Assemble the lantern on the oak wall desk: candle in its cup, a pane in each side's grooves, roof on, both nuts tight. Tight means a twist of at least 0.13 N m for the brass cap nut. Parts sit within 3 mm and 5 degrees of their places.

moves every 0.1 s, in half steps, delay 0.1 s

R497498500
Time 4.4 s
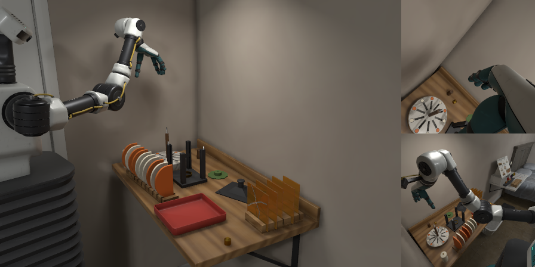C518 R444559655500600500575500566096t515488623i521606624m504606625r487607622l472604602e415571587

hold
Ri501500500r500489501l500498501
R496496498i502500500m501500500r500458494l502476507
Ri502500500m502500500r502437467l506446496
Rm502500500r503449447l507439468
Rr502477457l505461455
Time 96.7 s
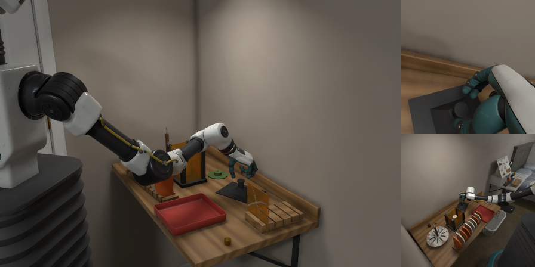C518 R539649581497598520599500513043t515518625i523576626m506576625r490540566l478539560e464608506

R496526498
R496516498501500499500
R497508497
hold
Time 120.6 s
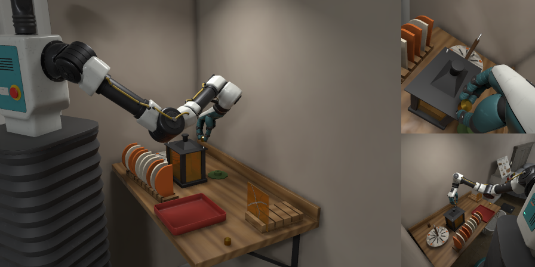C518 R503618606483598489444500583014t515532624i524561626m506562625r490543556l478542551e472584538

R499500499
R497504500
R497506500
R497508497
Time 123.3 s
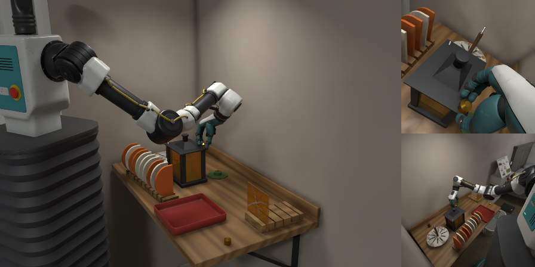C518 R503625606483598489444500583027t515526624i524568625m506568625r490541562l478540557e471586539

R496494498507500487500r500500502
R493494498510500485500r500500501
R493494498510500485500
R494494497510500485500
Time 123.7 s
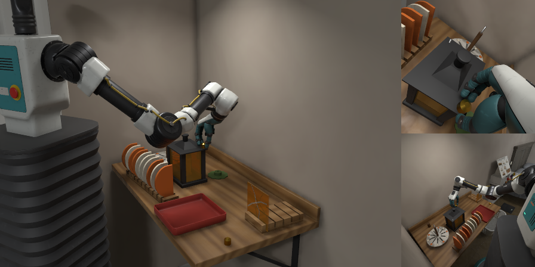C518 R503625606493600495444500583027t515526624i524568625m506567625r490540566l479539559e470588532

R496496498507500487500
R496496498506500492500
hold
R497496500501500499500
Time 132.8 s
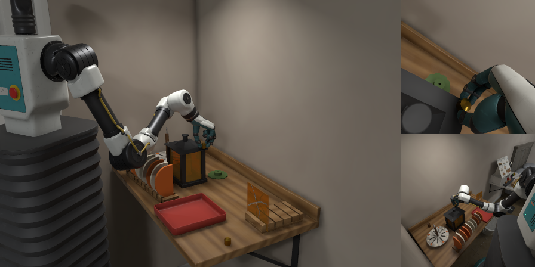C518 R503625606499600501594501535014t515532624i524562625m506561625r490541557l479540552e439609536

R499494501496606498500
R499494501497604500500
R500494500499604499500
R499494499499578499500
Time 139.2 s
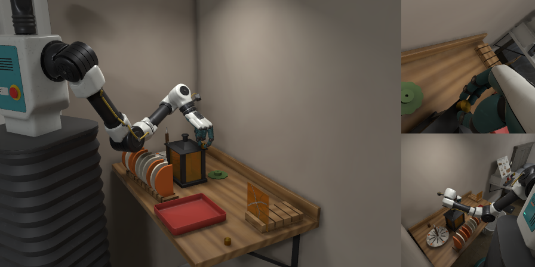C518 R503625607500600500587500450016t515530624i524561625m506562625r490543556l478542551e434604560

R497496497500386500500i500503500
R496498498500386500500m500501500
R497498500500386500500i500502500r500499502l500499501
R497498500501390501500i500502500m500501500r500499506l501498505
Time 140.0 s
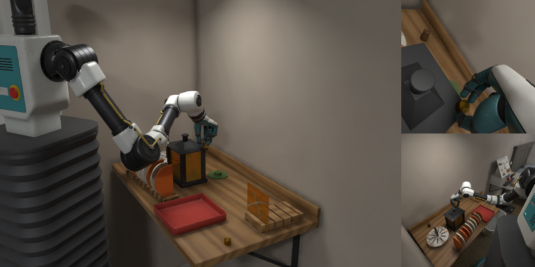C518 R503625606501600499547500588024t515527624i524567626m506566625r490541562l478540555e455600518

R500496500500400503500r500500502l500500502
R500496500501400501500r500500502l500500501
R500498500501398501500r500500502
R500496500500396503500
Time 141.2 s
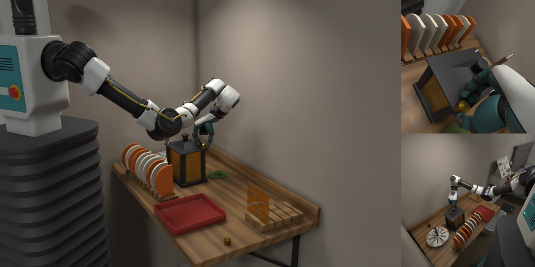C518 R503624607500600500411500546024t515527624i523566626m506566626r490541566l479539559e469586545

R497498500t500505500i500495500m500494500
R496500498
R496500498500508500500t500505500i500494500m500494500
R496498498501522499500t500503499i500499499m500499499
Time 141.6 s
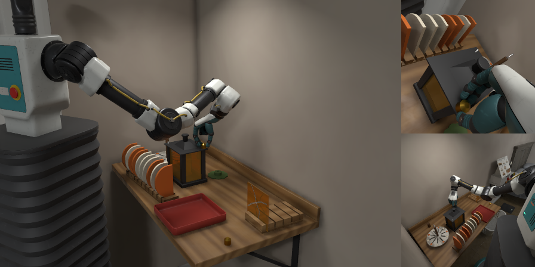C518 R503625607500600500411500546018t515529625i523563626m506562626r490541566l479539559e469586545

R497498497501554499500t501507498i500498499m500498498r500500499l500500499
R497498497500584500500t501512496i499497498m500496497r500500497l501500497
R497496497500600500500t502511497i499495499
R496494498500602500500m500494498r500500497
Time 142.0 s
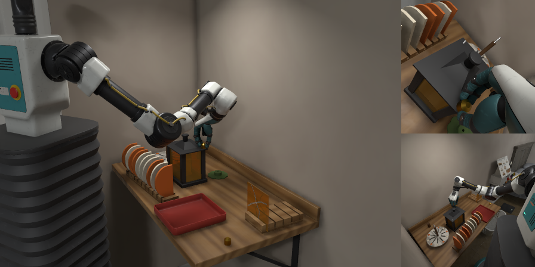C518 R503625606500600499433501575015t514531624i524561625m506562625r490541565l479539558e470588532

R496494501501602499500i499494498r500500497l501500498
R496496501501600499500i499494498l501500498
R496496501501600499500r500500497l500500498
R497494500501600499500l500500498
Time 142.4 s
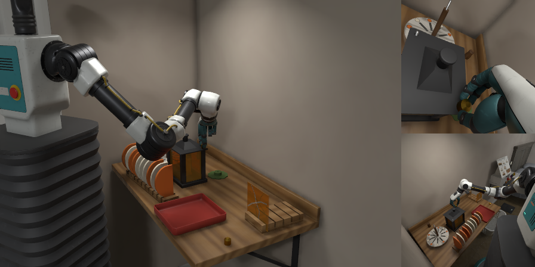C518 R503625606500600499499501600015t514532624i524561625m506562625r490540561l479539555e465591515

R497494500501602499500t503510497r500501497l500500498
R497496500500604500500
R499494501499604499500r500501498l500501498
R499494501499602499500
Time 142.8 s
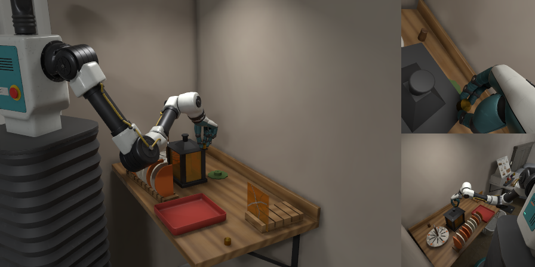C518 R503625606499600500566500575015t515532624i524562625m506561625r490541558l479539553e450604522

R499494501499602499500
R499494501499604499500r500501499l500501499
R497494500497604500500
R497494500497604500500
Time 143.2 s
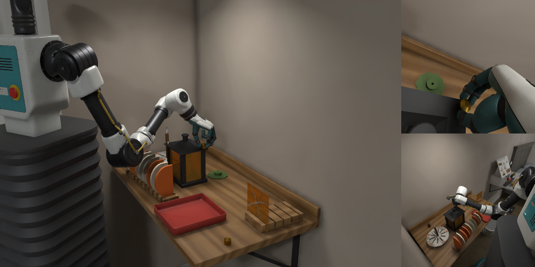C518 R503625606499600501599501511015t515531624i524561625m506560625r490542557l478541551e436609543

R499494501497604500500
R499494501496598498500
R497492500497566497500
R497492500499528499500
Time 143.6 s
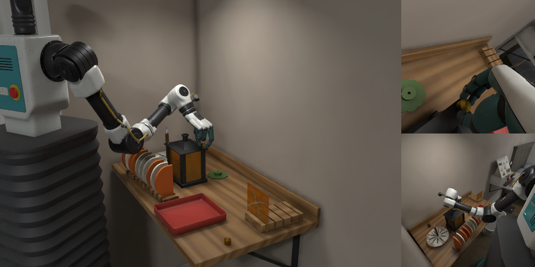C518 R503625606500600500578500437014t515531624i524561625m506560625r490542556l478541551e435602564

hold
hold
R499492499500490500500t501506498i499497499m500498499
R499490499500472500500t500501500i500499500m500499500
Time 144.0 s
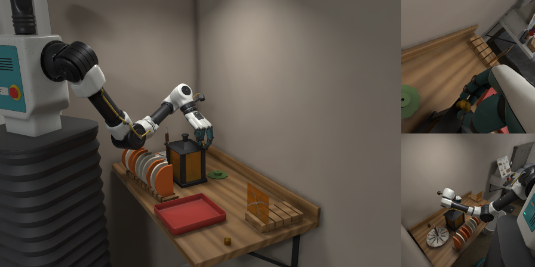C518 R503625606500600500574500433015t515531624i524561625m506560625r490542556l478541551e436602564

R499490499500438500500t500498500i500502500m500502500
R497492500500406500500t500497500i500503500m500504500
R496496498500390500500
R497498497501384499500t500499500
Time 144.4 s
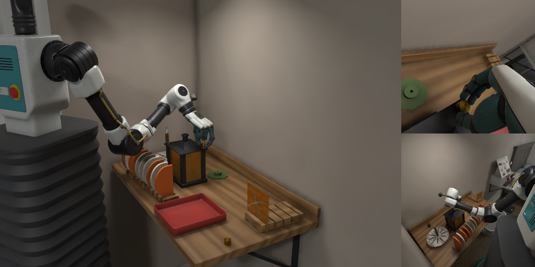C518 R503624607499600500595501467019t515529624i524563625m506563625r490542556l478541551e434606556

R499498499501384499500i500501500m500502500r500500503l500500502
R497498500500384500500i500501500r500499504l500499503
R496496501501388501500i500501500r500497505l501498506
R496498501501390501500i500501500r500499505l500499504
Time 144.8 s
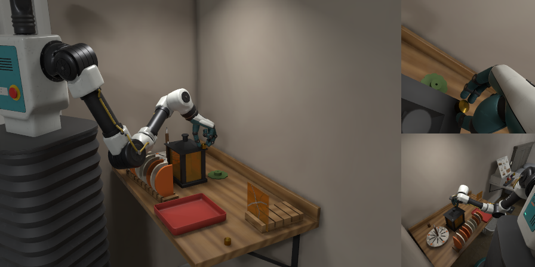C518 R503624606500600499588500548023t515527624i524565625m506565625r490542559l478541553e442608533

R496498501501392501500r500499504l500500503
R496498498500394503500r500501503l500500502
R497496500500396503500r500500502
R499496501503398503500r500500502l500500502
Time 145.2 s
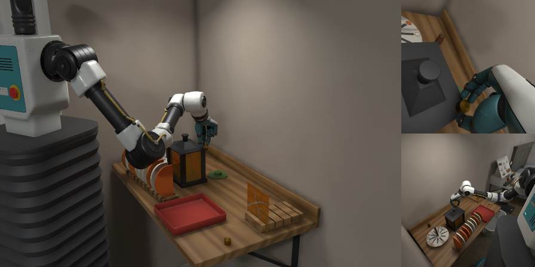C518 R503625606501600499529501596023t515528624i524566625m506566625r490540564l478540557e460596516

R500496500503400503500
R500496500500400503500l501500501
R500496500500396503500
R497498503500392503500
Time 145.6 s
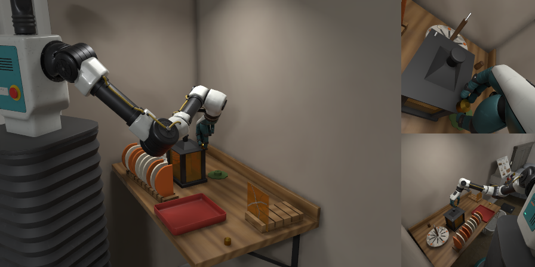C518 R503624606501600500450501586023t515528624i524566625m506566625r490540566l479540559e470588528

R496496501499400501500
R494494500499440501500
R496494498499478501500
R496496496499496501500
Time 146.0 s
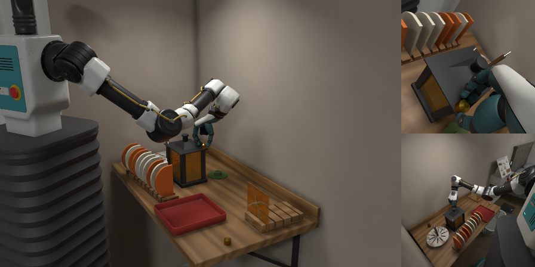C518 R503624607501600501412500548023t515528624i524566625m506566625r490540566l479539559e469586544

hold
hold
hold
R496500501t500505500i500495500m500496500
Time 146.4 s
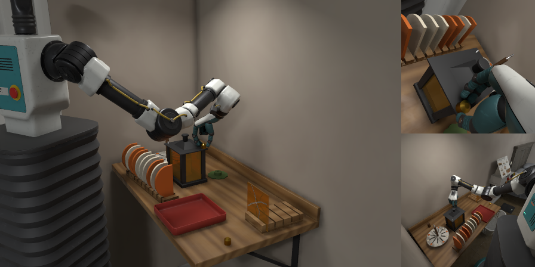C518 R503624606500600500411500546023t515528624i524566625m506566625r490540566l479539559e469586545

R497502500499502499500
R497500500499508499500t500502500i500495500m500496500
R497498500500522500500i500500499m500501500
R497498500500554500500t501506498i500498499m500499499r500500499l500500499
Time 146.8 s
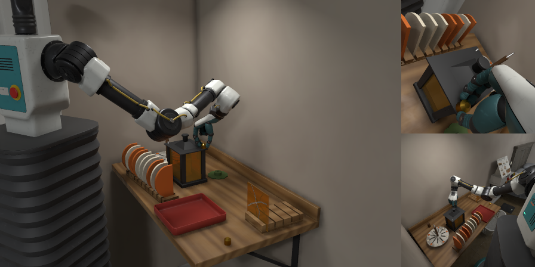C518 R503625607500600499413501550018t515529625i524562626m506562625r490540566l479539559e469587543

R497498497500584500500t501511497i499497499m500497499r500500497l500500497
R497496497501598499500t501512497i499495499m500496498
R496494498501604499500m500496499r500500497
R494494500503602500500i499494498r500500497l501501498
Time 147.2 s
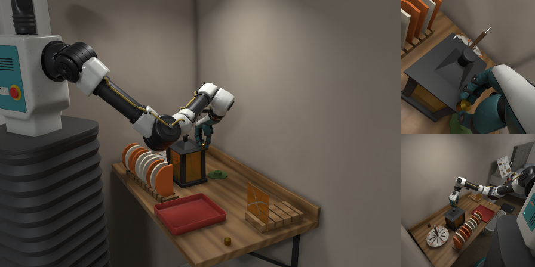C518 R504625606500600499448501585015t514532624i524562625m506562625r491540563l479540557e469589527

R494496503503598500500l501501498
R494496503501600499500t504509498m500495498r499500497l500500498
R496494501501602499500r499500497l500500498
R497494503501604499500
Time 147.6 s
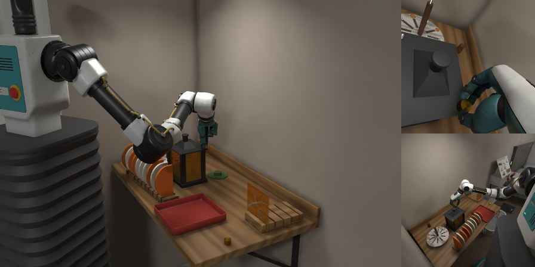C518 R503625606500600499516501599015t513532624i524562625m506561625r490540560l479540555e463594515

R497496503500604500500r500501498l500501498
R497494503499604499500
R497494503499604499500
R497494503499604499500t503510497r500501499l500501499
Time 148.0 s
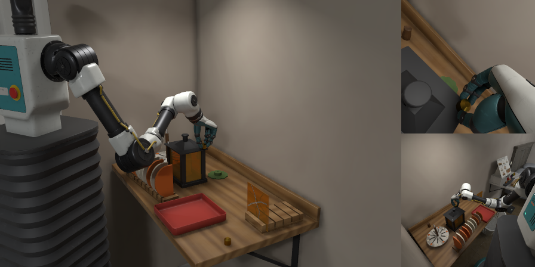C518 R503625606499600500579501562015t514532624i524562625m506561625r490541558l478541552e446607527

R497494503499604499500
R497494503499604499500
R499494501497604500500r500501499
R499494501497604500500
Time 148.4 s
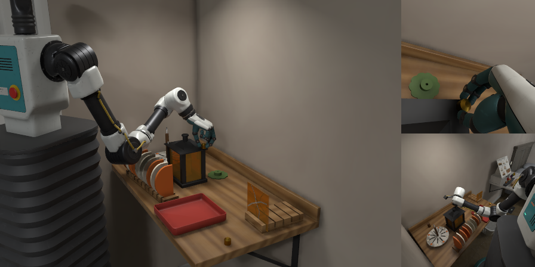C518 R503625606499600501600501493015t514532624i524562625m506561625r490541557l478542551e434609549

R499494501497598500500
R499494501499568499500
R499492501499530499500
hold
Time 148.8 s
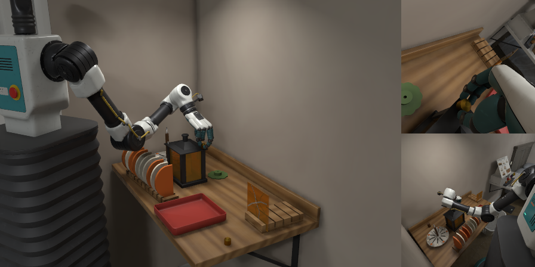C518 R503626607499600501576501435015t514532624i524562625m506561625r490542556l478542551e436602564

hold
R499492501499488499500t503508498i499496499m500497498r500501500
R499490501499472499500t501503499i500498499m500499499
R499490501500438500500t500499500i500501500m500501500r500499500
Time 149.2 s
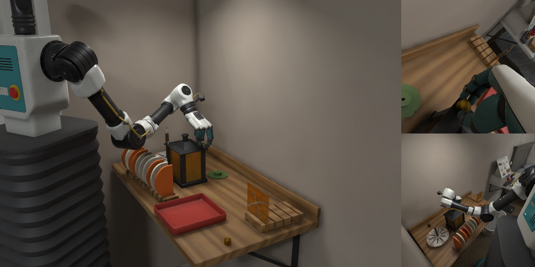C518 R503625607500600500576500435015t514532624i524562625m506561625r490542556l478542551e435602564

R500490500500406500500t499497500i500503500m500503500r500499500
R497494497500390500500m500502500
R497496497500386500500i500501500
R497498497500384500500
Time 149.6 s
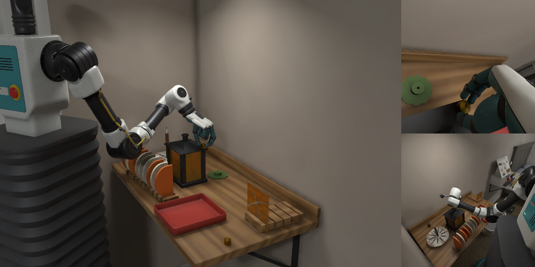C518 R503625607499600500599501487021t514528624i524564625m506564624r490542556l478542551e434608551

R497496500501386499500i501500500m500501500r500500502l500499501
R497496500503386500500i500501500
R496496501501390501500l500500501
R494498500500394503500r500500501l500500501
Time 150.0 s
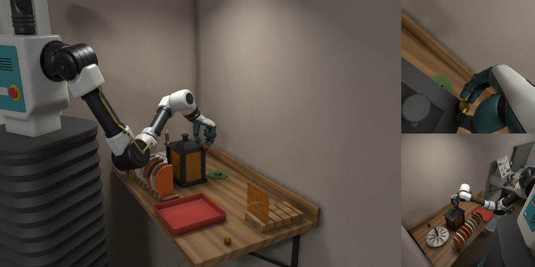C518 R503624607500600499576500565022t514528624i524565625m506565625r490542558l478541552e446606527

R497498500500396503500t501500500r500499503l500500502
R500496500501396501500t501499500r500498503l501498505
R500496500501398501500m500501500r500498504
R500496500501400501500i500501500l500500503
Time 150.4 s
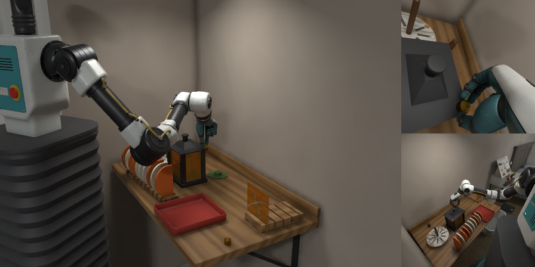C518 R503625606501600499502501600022t515528624i524565625m506565625r490540561l478540556e466591516

R499496501500398503500r500500502l500500502
R499496501500396503500r500500502
R499496501500390503500
R497496500500398503500r500500502l500500501
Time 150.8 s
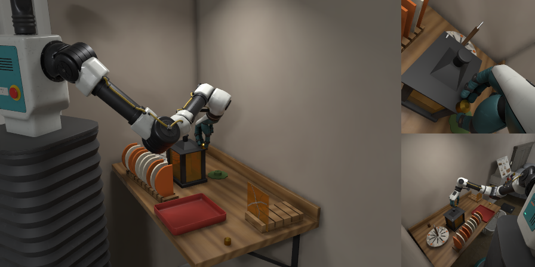C518 R503625606501600499442501582024t515527624i524566625m506566625r491540564l478540558e469589529

R494494500499440501500
R494494500499478501500l501499501
R496496496r500501501
hold
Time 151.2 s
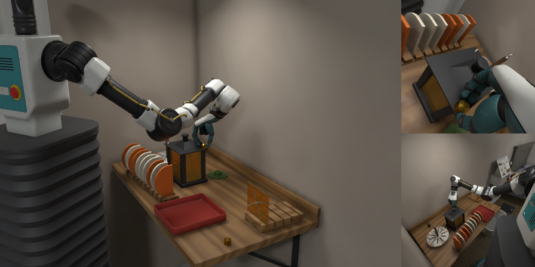C518 R503625607500600500411500546024t515527624i524566625m506566625r491540566l478539559e469586545

hold
hold
R497498500t500504500i500496500m500496500
R499500499
